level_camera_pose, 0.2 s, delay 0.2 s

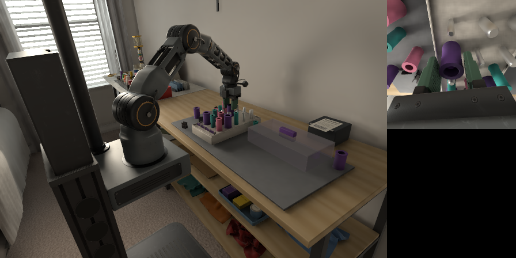R 155 408 1098, 0 100 0, 68 0 -74, 39. Base. Camera 510, -4 43 90, 100 8 0
R539602525500600500568500426039 B500500500

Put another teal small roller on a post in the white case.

R539599525500600500568500426050
